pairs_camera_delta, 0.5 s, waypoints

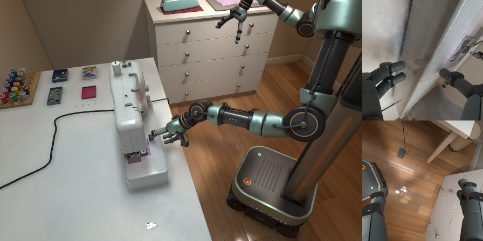R 257 -481 1317, -43 69 59, -61 -70 37, 126, tips 0 -75 146, 12 74 147, -12 74 147. L -90 75 948, -69 46 56, -66 -8 -74, 59, tips 0 39 138, 12 -38 139, -12 -38 139. Camera 1540, 0 -70 -71

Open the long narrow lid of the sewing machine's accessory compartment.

R: position x=+1 y=+0 z=-1 rotation rx=+0.0 ry=-0.1 rz=+0.1 | L: position x=+3 y=+7 z=+7 grip=+1 thumb thumb_x=+0 thumb_y=+0 thumb_z=+0 index index_x=+0 index_y=+0 index_z=+0 middle middle_x=+0 middle_y=+0 middle_z=+0
